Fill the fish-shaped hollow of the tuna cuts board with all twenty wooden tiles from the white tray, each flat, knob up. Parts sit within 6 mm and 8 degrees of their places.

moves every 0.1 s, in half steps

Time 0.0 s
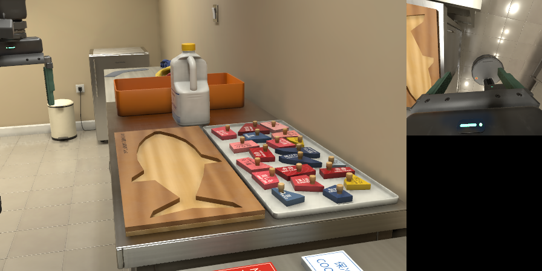C517 R410548459500600500411500454110e342466517

R498498500
B501500502
B503498508
B506497516
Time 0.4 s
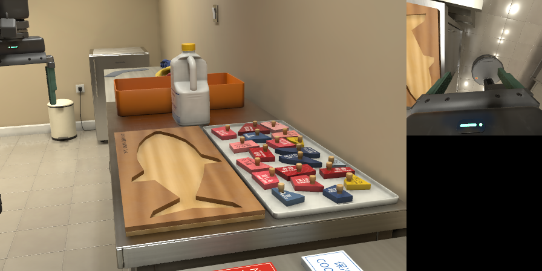C517 R412548459500600500412500452110e342466516

R498500500 B509495524
B512494532
B515493539
B518492546
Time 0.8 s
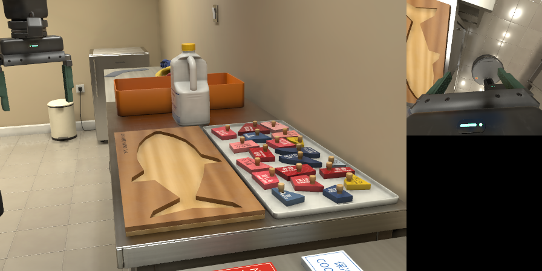C517 R420548464500600500417500444110e345466514

B521490553
B523489559
B525488564
B527488569
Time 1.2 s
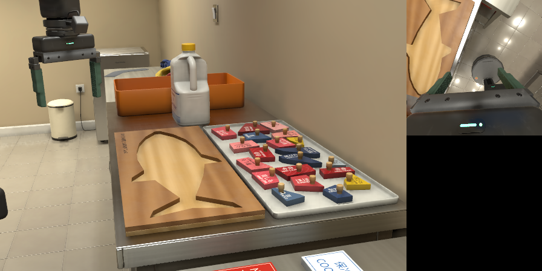C517 R434548473500600500429500429110e350466509

B528487574
B530487577
B531487580
B532486582
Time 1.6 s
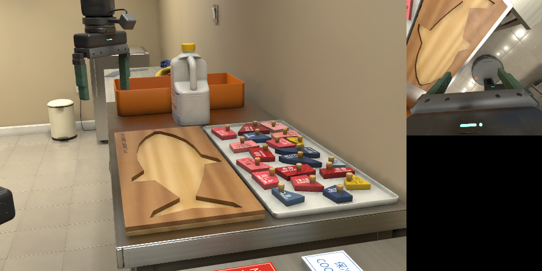C517 R448548489500600500448500415110e359466505

B532486583
B533486584
B533486584
B532486582
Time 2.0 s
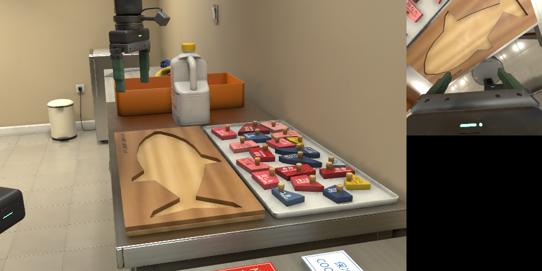C517 R459548510500600500471500404110e369466503

B531486580
B530486578
B529487575
B527488570
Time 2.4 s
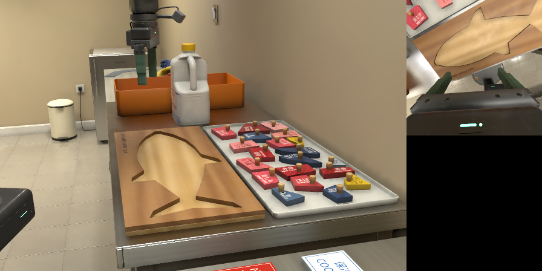C517 R465548530500600500493500400110e378466503

B525489565
B523489560
B521490554
B518491548
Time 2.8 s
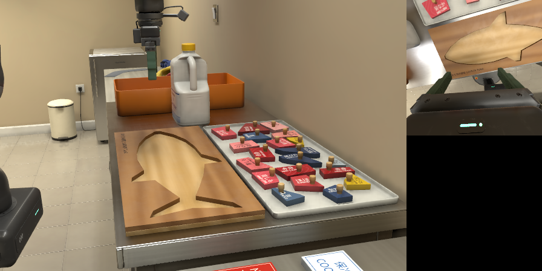C517 R465548547500600500511500401110e386466504

B515493541
B513494534
B510495526
B507496518
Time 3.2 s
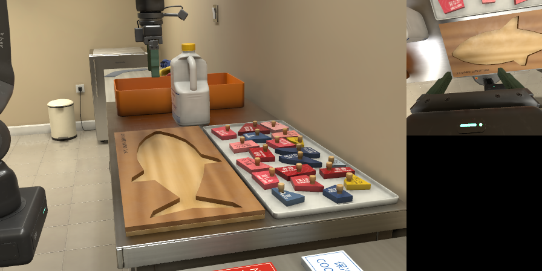C517 R465548556500600500520500402110e390466506

B504498509
hold
hold
hold
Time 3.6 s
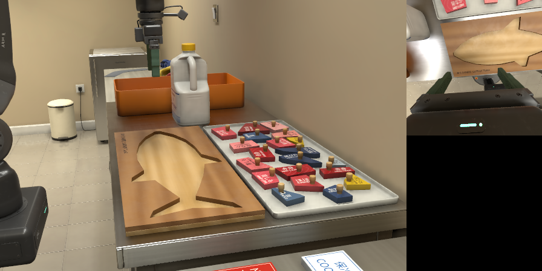C517 R465548556500600500521500402110e390466506

R512494491
R530490481499500498500
R554484471500500494500
R574476461503500489500
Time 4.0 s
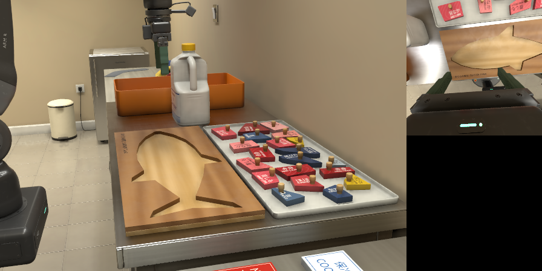C517 R473545552503600500521500402110e393466506

R588472451504502484500
R596470447504502482500
R598468449505502480500
R600468448504502478500
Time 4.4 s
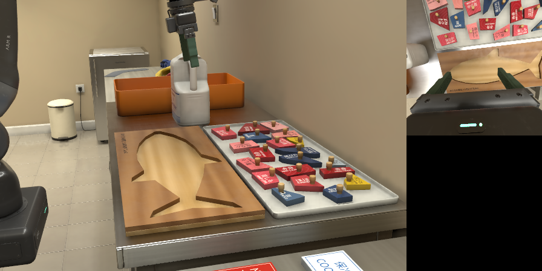C517 R494539541516599504520501402110e399467505

R600468448503502479500
R598468449503502481500
R587470454504502482500
R574474459503502487500
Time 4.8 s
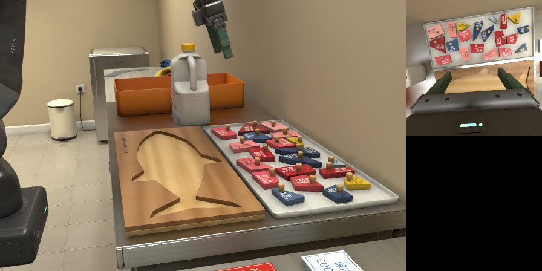C517 R514533531528596506518500402110e407470504

R554480469500500492500
R536486480
R516492490
hold
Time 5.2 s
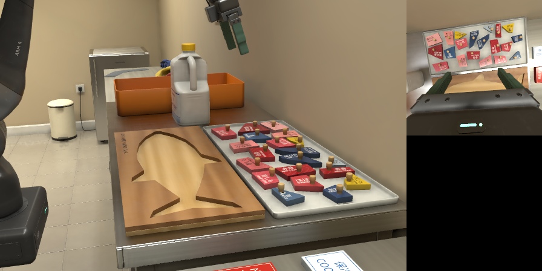C517 R521530527531595505519500402110e413472505

hold
hold
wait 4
R496498499
hold
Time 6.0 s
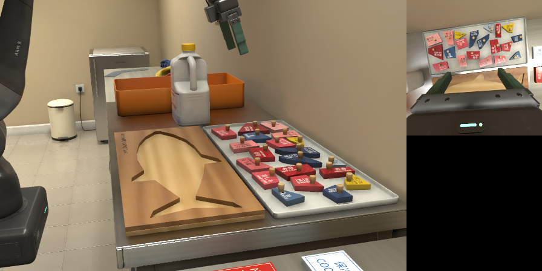C517 R521530527531595505519500402110e413472504

hold
hold
R511508501502502499460
R526520503502502499460
R547538506500504500460
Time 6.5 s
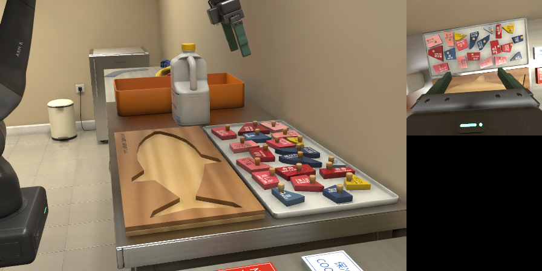C517 R524532528531595506518500402110e415473505

R562552508500510500500
R573566511500520500500
R578572512500526500460
R576576513499532498460
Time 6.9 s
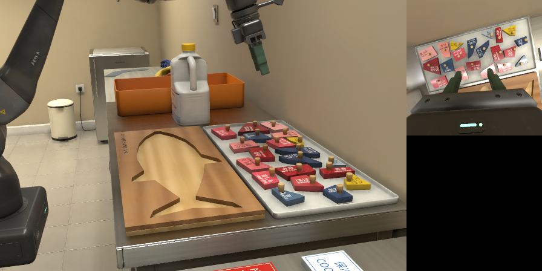C517 R539546530530595502505500400052e431483511

R571578510499536498475
R567582509500538500500
R564588508500540500500
R556592510501542498500
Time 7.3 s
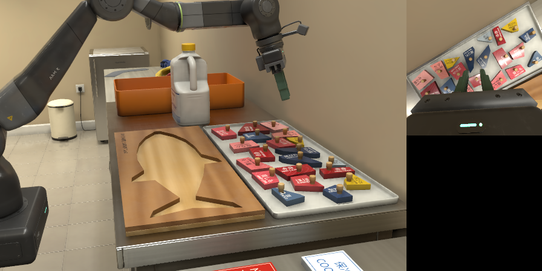C517 R555564533529595493476500403027e447500518

R548594508501544498500
R535588505499540498500
R521582503500532500500
R509560502500518500500
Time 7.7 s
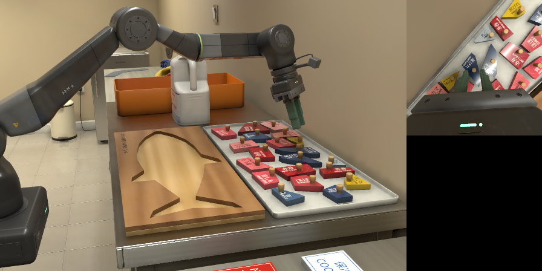C517 R563584534526595484449500414027e458516523

R502540499500508500500
R498518499
R498506499
hold
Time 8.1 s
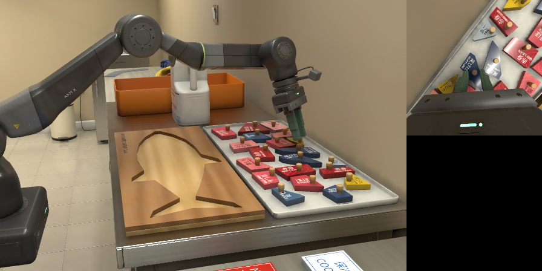C517 R563590534526595483446500416027e459519524

hold
R499516498
R498534499
R498536499
